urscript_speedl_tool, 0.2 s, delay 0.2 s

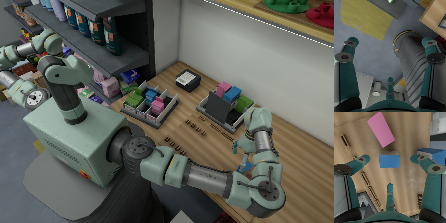R 338 812 434, 5 98 -17, -100 4 -2, 99, tips 0 -58 147, 50 29 147, -49 28 146. L -503 724 831, 0 100 0, 97 0 22, 142, tips 0 82 147, 71 -41 147, -71 -41 147. Base. Camera 929, 0 75 66, 100 -1 0

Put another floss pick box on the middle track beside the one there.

speedl(in_tool([-0.004, 0.003, 0.001, 0.00, 0.00, 0.00]), a=5) # right
rq_move(78) # right
set_thumb([0.000, 0.000, 0.000]) # right
set_index([0.000, 0.000, 0.000]) # right
set_middle([0.000, 0.000, 0.000]) # right
speedl(in_tool([0.000, 0.000, 0.000, 0.00, 0.00, 0.00]), a=5) # left
rq_move(0) # left
set_thumb([0.000, 0.000, 0.000]) # left
set_index([0.000, 0.000, 0.000]) # left
set_middle([0.000, 0.000, 0.000]) # left
set_base([0.000, 0.000, 0.00])
